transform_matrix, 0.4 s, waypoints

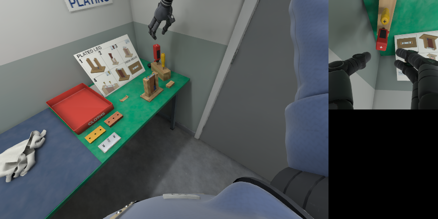R 1038 -150 319, 40 18 -90, -48 87 -5, 56, tips 0 -40 177, 15 38 178, -15 39 178. Base. Camera 134 -19 619, 64 -12 -76, -18 -98 0
matrix: -0.776 -0.484 0.404 1.038 -0.453 0.874 0.176 -0.150 -0.439 -0.047 -0.897 0.319; gripper: 0.056; thumb: 0.000 -0.040 0.177; index: 0.015 0.038 0.178; middle: -0.015 0.039 0.178
base: 0.000 0.000 0.000

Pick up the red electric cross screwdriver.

matrix: -0.804 -0.404 0.436 1.053 -0.355 0.915 0.193 -0.151 -0.477 0.001 -0.879 0.267; index: 0.015 0.039 0.178
